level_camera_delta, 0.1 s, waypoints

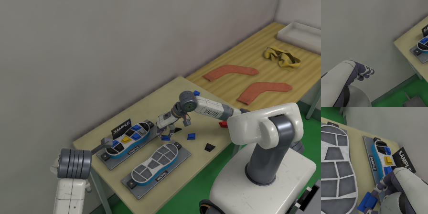R -11 936 795, 0 100 0, -100 0 -9, 13, tips 15 27 124, 16 65 125, 6 45 63, -10 44 56, -22 42 51. L -282 698 433, 0 100 0, 69 0 -72, 96, tips 15 12 123, 21 -106 124, 4 -106 125, -13 -107 122, -28 -104 102. Camera 1010, -2 68 73, 100 4 0

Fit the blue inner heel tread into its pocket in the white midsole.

R457500443500462501487t500511497i502489496m500500500r500499500l500500500 L500500501
